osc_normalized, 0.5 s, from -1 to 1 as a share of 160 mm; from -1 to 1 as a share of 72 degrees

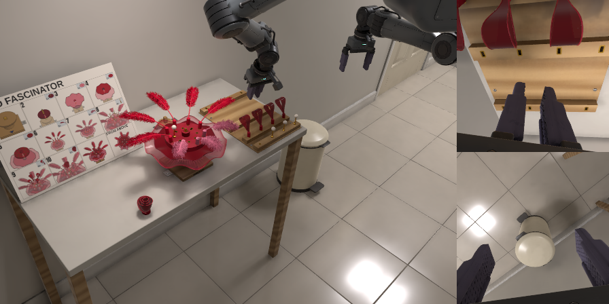R 510 -126 962, 0 0 -100, 0 100 0, 94. L 431 313 922, 32 6 -95, -25 97 -3, 20. Base. Camera -804 737 1703, 75 -21 -63, -23 -97 5

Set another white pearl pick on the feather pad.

[0.000, 0.000, 0.000, 0.000, 0.000, 0.000, -1.00, -0.674, -0.206, -0.046, -0.037, 0.202, -0.001, 0.57, 0.000, 0.000, 0.000]
